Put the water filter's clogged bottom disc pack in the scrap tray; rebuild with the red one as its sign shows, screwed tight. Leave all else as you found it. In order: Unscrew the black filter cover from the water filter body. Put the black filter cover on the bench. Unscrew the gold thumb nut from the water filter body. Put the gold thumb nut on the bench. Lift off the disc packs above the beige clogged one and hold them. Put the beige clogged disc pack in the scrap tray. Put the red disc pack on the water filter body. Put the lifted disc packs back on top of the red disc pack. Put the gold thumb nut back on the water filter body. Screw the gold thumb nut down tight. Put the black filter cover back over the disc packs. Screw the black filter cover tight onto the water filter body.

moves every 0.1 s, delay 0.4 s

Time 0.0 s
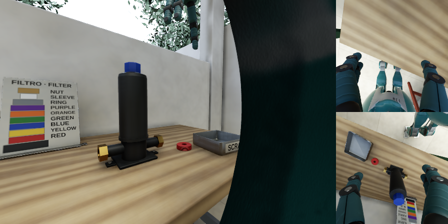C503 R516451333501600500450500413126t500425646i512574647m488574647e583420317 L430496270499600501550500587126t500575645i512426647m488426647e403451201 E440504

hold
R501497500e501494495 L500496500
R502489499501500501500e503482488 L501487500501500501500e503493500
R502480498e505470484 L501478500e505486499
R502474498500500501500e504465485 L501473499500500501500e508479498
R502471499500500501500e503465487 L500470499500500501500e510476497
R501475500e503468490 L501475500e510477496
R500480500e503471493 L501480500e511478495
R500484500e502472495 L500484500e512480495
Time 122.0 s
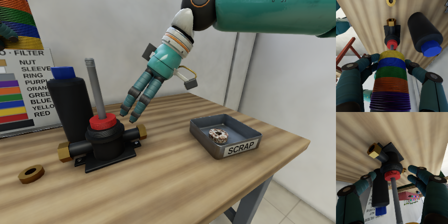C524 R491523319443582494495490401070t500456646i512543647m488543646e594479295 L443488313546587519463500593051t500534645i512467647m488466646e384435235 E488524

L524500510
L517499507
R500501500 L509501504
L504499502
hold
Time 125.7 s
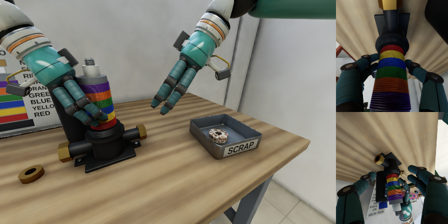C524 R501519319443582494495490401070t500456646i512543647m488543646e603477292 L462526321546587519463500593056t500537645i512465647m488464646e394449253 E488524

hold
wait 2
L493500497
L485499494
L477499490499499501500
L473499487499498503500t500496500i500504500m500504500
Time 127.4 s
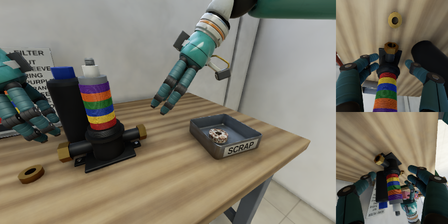C524 R501519319443582494495490401070t500456646i512543647m488543646e603477292 L439529309522596515444500583056t500537645i512464647m488463646e389441244 E488524

L490524495494493506500
L494516497496496504500
L497508498
L499503499499499501500
L500500500
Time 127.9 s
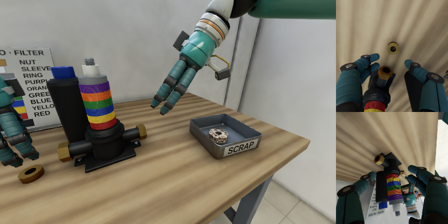C524 R501519319443582494495490401070t500456646i512543647m488543646e603476292 L429541303503600503429500571055t500537645i512465647m488464646e393442250 E488524

hold
hold
hold
L500506500500499500500t500498500i500501500m500501500
L500511500500497500500t500493499i500506499m500505499
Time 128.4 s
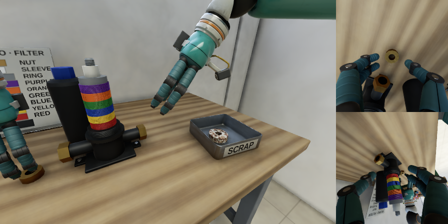C524 R501519319443582494495490401070t500456646i512543647m488543646e603477292 L427545303500600500427500568055t500537645i512464647m488464646e394444252 E488524

L501513500500495500500t500498500i500502500m500501500
L501512500500493500500t500492499i500507499m500507499
L500512500500491500500t500500501i500501501m500501501
L500510500501489500500t500495500i500504500m500504500
L500507500501491500500t500503501i500498501m500499501
L500505500500495500500
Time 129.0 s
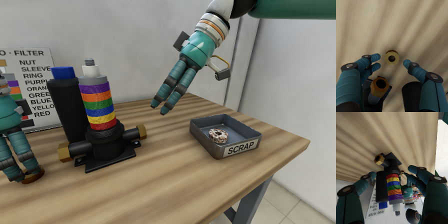C524 R501520319443582494495490401070t500456646i512543647m488543646e603477292 L428549303500600500423500564049t500533645i512467646m488467646e395446253 E488524

Lt500503500i500498500
L500501500500499500500
Lt500495500i500505500m500505500
Lt500495500
Lt500495500i500505500m500505500
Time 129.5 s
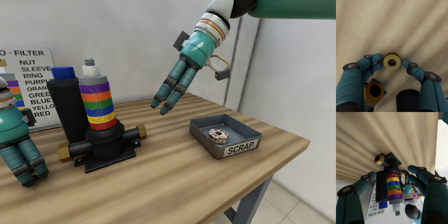C524 R501519319443582494495490401070t500456646i512543647m488543646e603477292 L428553303500600500415500552046t500532646i512469647m488469647e396448255 E488524

Lt500495500i500505500m500506500
Lt500495500i500505500m500505500
Lt500495500i500505500m500505500
Lt500501500i500505500m500501500
Lt500498499i500501499m500502499
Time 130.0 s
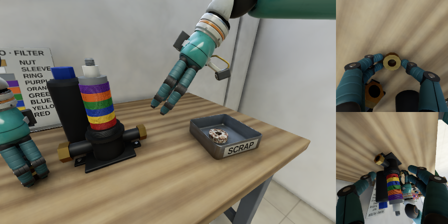C524 R501519319443582494495490401070t500456646i512543647m488543646e603477292 L428553303500600500415500552037t500528645i512473647m488473647e396448255 E488524

Lt500492497i500505498m500507498
Lt500484495i500509497m500511497
L500499500t500481494i500513496m500514496
L500496500
L500493500m500515495
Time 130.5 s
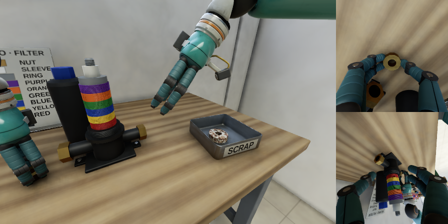C524 R501520319443582494495490401070t500456646i512543647m488543646e603477292 L428553303500600500415500552032t500526646i512477647m488476647e396448255 E488524

L500492500
L500492500
hold
L500498500
hold
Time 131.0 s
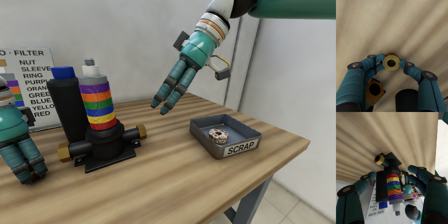C524 R501519319443582494495490401070t500456646i512543647m488543646e603477292 L428552303500600500415500552029t500523645i512478646m488477647e395447254 E488524

hold
L500491501500499500500
L501481501500498500500
L505468502500493500500
L508457504500487500500e504474493
L509451505500484500500
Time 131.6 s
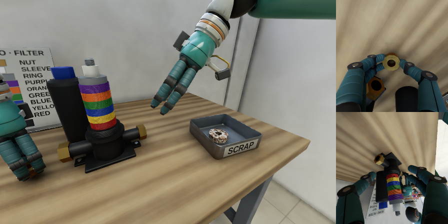C524 R501520319443582494495490401070t500456646i512543647m488543646e603477292 L428550303500600500414500552029t500523645i512478646m488477647e395445253 E488524

L509449505499483500500
L509450505499483500500
L510449506500483500500
L510449506500483500500
L510450506500483500500
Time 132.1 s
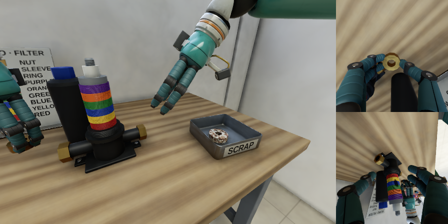C524 R501519319443582494495490401070t500456646i512543647m488543646e603477292 L431528304500600500406500533029t500523645i512478646m488477647e396433249 E488524

L514454508500483500500
L520461510499482501500e522480505
L530472515499482501500
L538482520500483500500
L542490523501484500500
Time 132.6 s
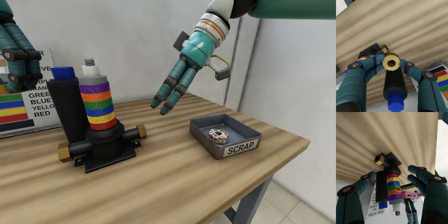C524 R501520319443582494495490401070t500456646i512543647m488543646e603477292 L437500307501600501400501501029t500523645i512478646m488477647e401421245 E488524

L542497522500484500500
L533500517500488500500
L521501511501493500500
L509501505501496500500
L502500501
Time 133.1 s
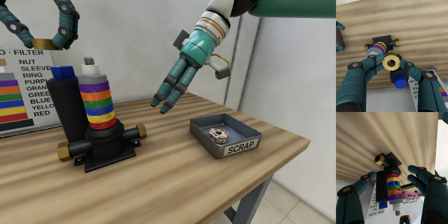C524 R501519319443582494495490401070t500456646i512543647m488543646e603476292 L456488317500600500405500468029t500523645i512478646m488477647e420417256 E488524

hold
hold
L500500500500498500500
L500501500500495500500
L500502500500490500500
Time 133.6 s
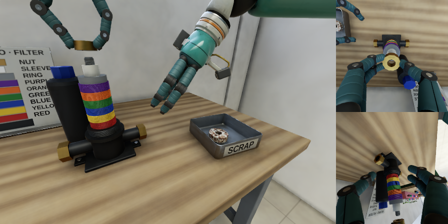C524 R501519319443582494495490401070t500456646i512543647m488543646e603476292 L464488321500600500409500458029t500523645i512478646m488477647e425417259 E488524

L500502499500486500500
L500502499500485500500
L500503499500485500500
L500503500500488500500
L499503500500492500500
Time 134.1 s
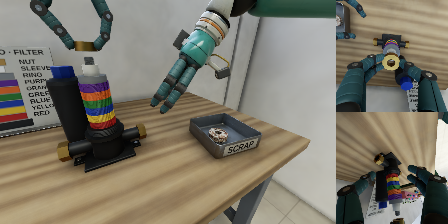C524 R501519319443582494495490401070t500456646i512543647m488543646e603476292 L464489321500600500416500446029t500523645i512478646m488477647e426417258 E488524

L499504500500496500500
L500506500
L500506500
L500505500
hold
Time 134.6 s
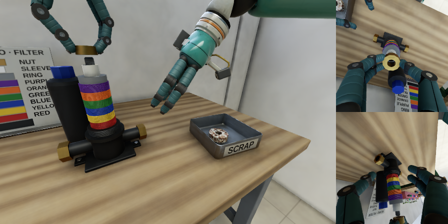C524 R501519319443582494495490401070t500456646i512543647m488543646e603476292 L463491321500600500428500431029t500523645i512478646m488477647e426416258 E488524

hold
hold
L499501500500512500500
L499501500500526500500
L499501500500539500500
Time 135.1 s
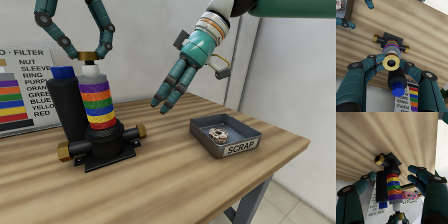C524 R501519319443582494495490401070t500456646i512543647m488543646e603476292 L464493321500600500428500431029t500523645i512478646m488477646e426417259 E488524

L499501501500549500500
L499501501499553500500e495509503
L500501501499554500500
L500501501500554500500
L500501500500554500500
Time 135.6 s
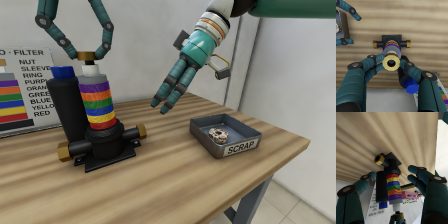C524 R501519319443582494495490401070t500456646i512543647m488543646e603476292 L464493321500600501402501480029t500523645i512478646m488477646e423420260 E488524

L500501500500554500500
L501501500500554500500
L501501500500554499500
L501501500499554499500
L501501500500554500500e498507503
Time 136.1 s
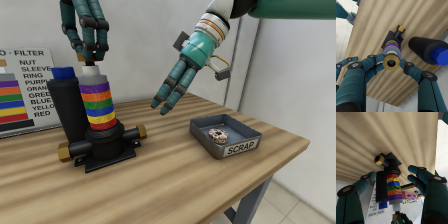C524 R501520319443582494495490401070t500456646i512543647m488543646e603477292 L464493321500600500432500573028t500523645i512478646m488477646e420426262 E488524

L501501499500554500500
L501501499500554500500
L501501499500554499500
L501501499500554499500
L501501499500553500500e499506502
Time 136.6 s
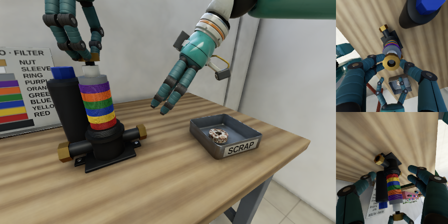C524 R501519319443582494495490401070t500456646i512543647m488543646e603477292 L464493321500600500527500596029t500523645i512478646m488477646e418431263 E488524

L501501499500554500500
L501501499499554500500
L501501499499554500500
L500501499500554499500
L500501499500554499500e496505500
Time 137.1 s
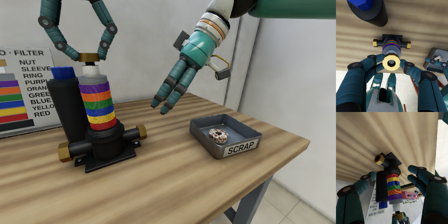C524 R501519319443582495495490401070t500456646i512543647m488543646e603477292 L464494321500600500596500527028t500523645i512478646m488477646e416436264 E488524

L500501499500554500500
L500501499500554500500
L500501499499554499500
L500501499499554499500
L500501500500554499500
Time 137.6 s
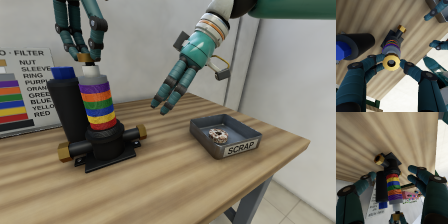C524 R501520319443582494495490401070t500456646i512543647m488543646e603477292 L464494321499600501573501432028t500523645i512478646m488477646e415439265 E488524

L500501500500554500500e499503500
L500501500500552500500
L500501500499544500500
L500500500499533500500
L500500500500518500500
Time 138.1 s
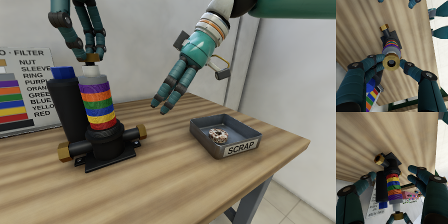C524 R501519319443582494495490401070t500456646i512543647m488543646e603476292 L464494321500600501480501402028t500523645i512478646m488477646e414443266 E488524

L500501500500506500500
hold
hold
L500501500500499500500t500488496i500509498m500511497
Lt500496499i500503499m500504499
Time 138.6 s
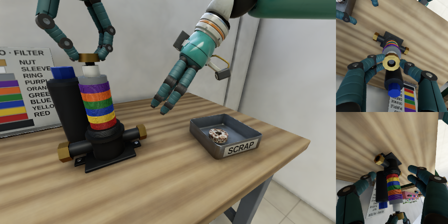C524 R501519319443582494495490401070t500456646i512543647m488543646e603476292 L464494321500600500435500424029t500523645i512478646m488477646e413444266 E488524

L500501500500498500500t500501500i500499500m500499500
L500501500500496500500t500502500i500498500m500498500
L500501500500486500500t500503500i500497500m500497500
L500500500500474500500t500504500i500496500m500496500
L500499500500461500500t500506500i500493500m500494500
L500499500500452500500i500493500m500496500e502492499
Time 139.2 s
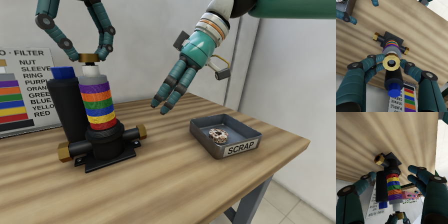C524 R501519319443582494495490401070t500456646i512543647m488543646e603477292 L464494321500600501437500423031t500525645i512477646m488476647e413444266 E488524

L500500500500448500500i500496500
L500500500500446501500
L500500501500446501500
L501500501500447500500
L501500500500447500500
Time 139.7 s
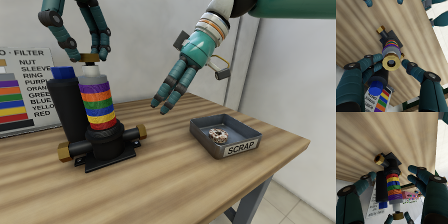C524 R501519319443582494495490401070t500456646i512543647m488543646e603476292 L464494321500600500497500400045t500531645i512469646m488470647e414442265 E488524

L500500499500446501500e502491498
L500500500500446501500
L500500500501447500500
L500500500501447500500
L500499500500447500500
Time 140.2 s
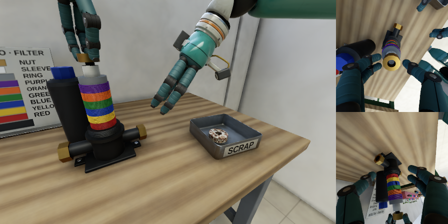C524 R501519319443582494495490401070t500456646i512543647m488543646e603477292 L464494321500600500584500446046t500532645i512469646m488469647e415438265 E488524

L500500500500447500500e504490498
L500500500500446501500
L500499500500446501500
L500500500500447500500
L500500500500447500500
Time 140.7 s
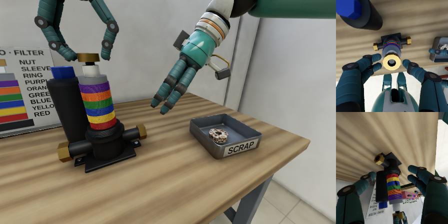C524 R501519319443582494495490401070t500456646i512543647m488543646e603476292 L464494321500600500590500543046t500532645i512469646m488469647e416434264 E488524

L500500500500447500500
L500500500500446501500e506489497
L500500500500446501500
L500499500500447500500
L500501500500446500500
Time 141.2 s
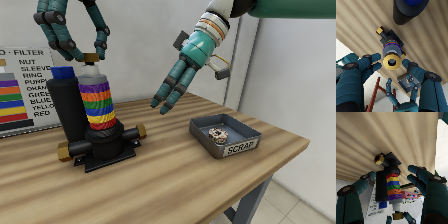C524 R501519319443582494495490401070t500456646i512543647m488543646e603477292 L464494321500600500511500599046t500532645i512469646m488469647e418430263 E488524

L500500500500446501500
L501500500500449501500t500496500i500504500m500504500
L501500500500459500500t500495500i500505500m500505500
L500500500500470500500m500505500e505492497
L499500500500483500500t500501500i500505500m500505500
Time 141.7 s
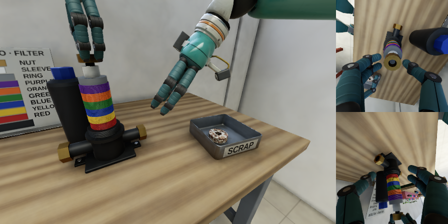C524 R501520319443582494495490401070t500456646i512543647m488543646e603477292 L464494321500600500420500561046t500532645i512469646m488469647e421425261 E488524

L500499500500493500500t500501500i500504500m500505500
Li500504500m500505500
L500500500500499500500i500504500m500505500
L500500500500499500500i500504500m500505500
L500500500500501500500i500504500m500500499
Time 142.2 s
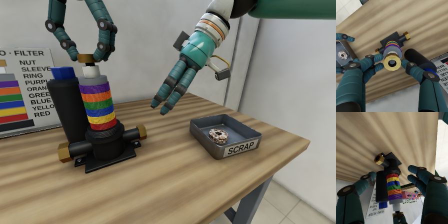C524 R501520319443582494495490401070t500456646i512543647m488543646e603477292 L464494321500600500400500507037t500529645i512475646m488475647e423422261 E488524

L500500500500511500500i500504500m500499499
L499500500500525500500i500505500
L499500501500539500500t500493499i500504499m500506499
L499501500500549500500t500483495i500512495m500514496
L499501500500553499500t500475491i500519492m500520493
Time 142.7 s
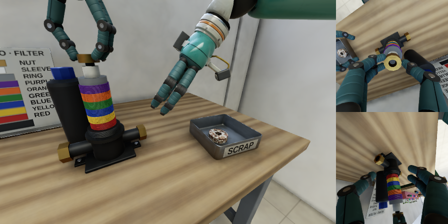C524 R501520319443582494495490401070t500456646i512543647m488543646e603477292 L464494321500600500400500508033t500530645i512480646m488479647e423423261 E488524

L499501500500554499500t500476490i500521491
L499500500500554500500t500478492i500520493m500517494
L500500500500554500500t500477492i500521492m500518494e497506502
L500500501500554500500
L500500501500554499500
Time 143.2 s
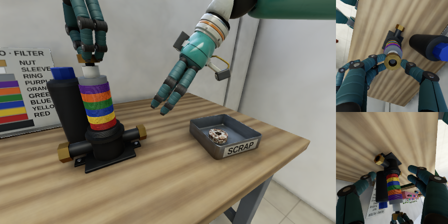C524 R501520319443582494495490401070t500456646i512543647m488543646e603477292 L464494321500600500439501579028t500526645i512480646m488481646e419428262 E488524

L500500501500554499500t500474490i500524491m500521492
L500500501500554500500t500471487i500526489m500523490
L501500501500554500500t500470486i500527488m500525489
L501500501500554499500e498506501
L501500501500554499500
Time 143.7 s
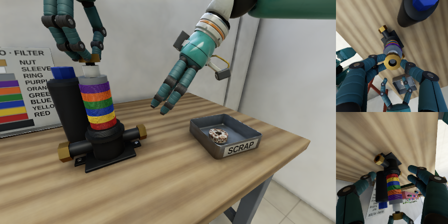C524 R501519319443582494495490401070t500456646i512543647m488543646e603476292 L464494321500600499536500593028t500526645i512480646m488481646e417432264 E488524

L501500501500554499500
L502500501500554499500
L502500501500554499500
L502500500500554499500
L502500500500555499500e499504501
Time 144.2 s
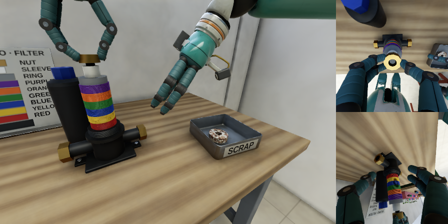C524 R501519319443582494495490401070t500456646i512543647m488543646e603477292 L464494321499600500598501518027t500525644i512480646m488482646e416437265 E488524

L502500500499555499500
L502500500499554499500
L502500500499554499500
L502500499500554499500
L502500499500555499500
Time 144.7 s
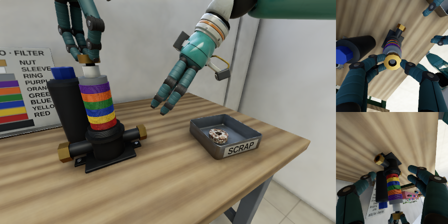C524 R501520319443582494495490401070t500456646i512543647m488543646e603477292 L464494321499600501566501425027t500525644i512480646m488482646e415440265 E488524

L502500499499553499500
L501500499499544500500e501501501
L501500499499533500500
L501500499499518500500
hold
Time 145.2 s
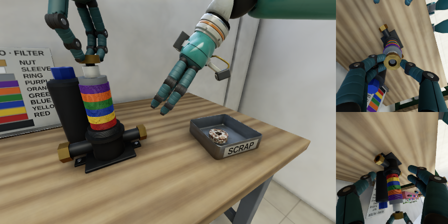C524 R501520319443582494495490401070t500456646i512543647m488543646e603477292 L464494321500600501470501405027t500525644i512480646m488482646e414444266 E488524

hold
Lt500477491i500521492m500519492
L501500499499499500500t500492498i500507498m500507498
L500500499499498500500t500501500i500499500m500499500
L500500498500496500500t500502500i500498500m500498500
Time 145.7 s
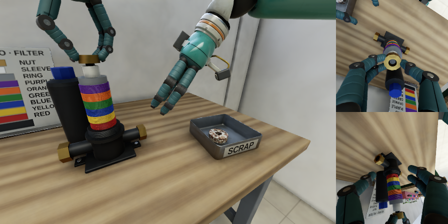C524 R501520319443582494495490401070t500456646i512543647m488543646e603477292 L464494321500600501435501424027t500525644i512480646m488482646e414444266 E488524

L500500498500486501500t500503500i500497500m500497500
L501500499500475501500t500504500i500496500m500497500
L500500500500463500500t500506500i500491500m500490500
L500500500500454500500t500504500m500490500
L500500500500450500500t500501501i500495500m500493500
L500500500500449500500m500498500
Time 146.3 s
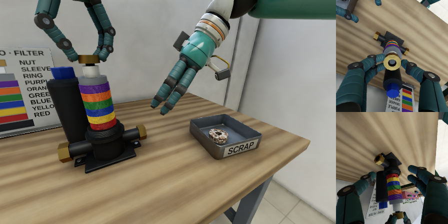C524 R501520319443582494495490401070t500456646i512543647m488543646e603477292 L464494321500600500447500415034t500529645i512477647m488477646e414444266 E488524

L500500500500448501500e502492499
L500500500500448501500
L500500500500449500500
L500500500500449500500
L500500500500449501500
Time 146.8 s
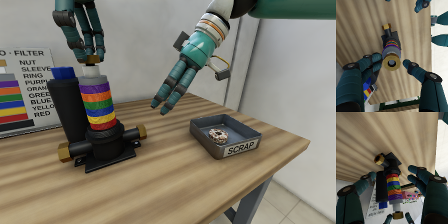C524 R501520319443582494495490401070t500456646i512543647m488543646e603477292 L464494321500600500533500406046t500532646i512469647m488469646e414441266 E488524

L500499500500449501500e502491498
L500499500500449500500
L500500500501449500500
L500500500501449501500
L499500500500448501500
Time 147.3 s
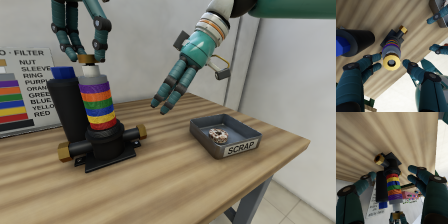C524 R501519319443582494495490401070t500456646i512543647m488543646e603477292 L464494321500600500597500474046t500532646i512469647m488469646e415438265 E488524

L500500500500449500500e504491497
L500500500500449500500
L500499500500449500500
L500502500500449500500
L500500500500449501500
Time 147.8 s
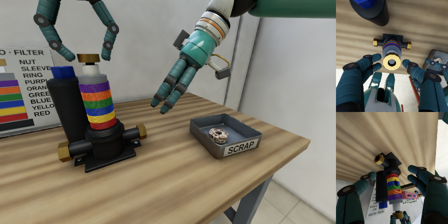C524 R501519319443582494495490401070t500456646i512543647m488543646e603476292 L464494321500600500575500566046t500532646i512469647m488469646e416434264 E488524

L500499500500449501500
L501499500500448500500e505489498
L500500500500448500500
L500500500500449501500
L500499500500449501500
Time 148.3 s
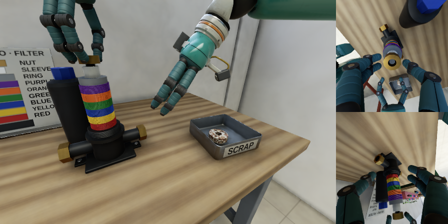C524 R501520319443582494495490401070t500456646i512543647m488543646e603477292 L464494321500600500488500599046t500532646i512469647m488469646e418430263 E488524

L500500500500449500500
L500500500500451500500t500495500i500505500m500504500
L500500500500460500500m500505500
L500500500500471500500t500494500i500505500
L500500499500484500500t500494500i500505500m500505500
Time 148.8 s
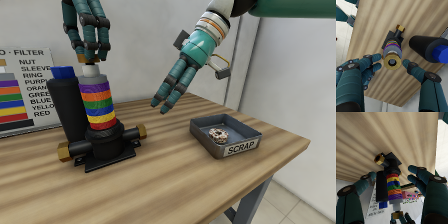C524 R501519319443582494495490401070t500456646i512543647m488543646e603476292 L464494321500600500411500545046t500532646i512469647m488469646e421425262 E488524

L500500500500494501500t500499500i500505500m500505500
L501500500500498500500i500505500
L501500500500499500500i500506500m500505500
L500500499500499500500i500500499m500504500
L500500499500501500500m500505500
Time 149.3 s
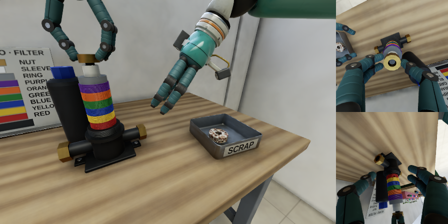C524 R501519319443582494495490401070t500456646i512543647m488543646e603476292 L464494321500600500400500491034t500526646i512475647m488475646e422422261 E488524

L500500500500511500500t500492498i500506498m500503499
L500500500500524500500t500480493i500515496m500512496
L500500500500537500500t500478492i500517495m500514495e496504500
L500500500500546499500t500477491i500518494m500515494
L500500500500551499500t500476491i500519494m500517494
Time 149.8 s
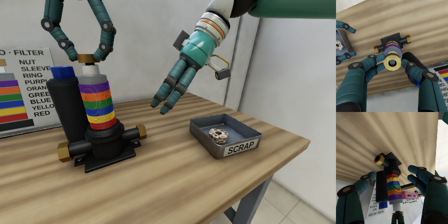C524 R501519319443582494495490401070t500456646i512543647m488543646e603476292 L464494321500600500400500492032t500528646i512477646m488479647e422423261 E488524

L500500500500552500500t500476490i500520493
L500500500500551500500t500475490m500517493
L500500500500551500500
L500500500500552500500t500474489i500521492m500518493e497506501
L500500500500552499500i500522492
